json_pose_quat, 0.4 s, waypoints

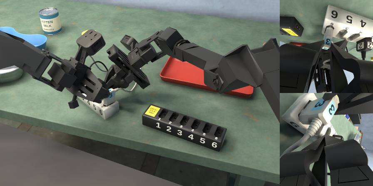R 378 73 848, -47 66 -59, -39 44 80, 0. L 335 43 876, 63 -28 -72, 40 92 -1, 13. Camera -147 -268 1322, 71 32 -62, 39 -92 -2
{"right": {"position": [0.378, 0.073, 0.848], "rotation": [0.123, 0.297, -0.841, -0.435], "gripper": 0.000}, "left": {"position": [0.335, 0.043, 0.876], "rotation": [0.366, 0.187, 0.908, -0.079], "gripper": 0.013}}

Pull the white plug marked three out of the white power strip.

{"right": {"position": [0.379, 0.072, 0.843], "rotation": [0.145, 0.279, -0.838, -0.446]}, "left": {"gripper": 0.003}}
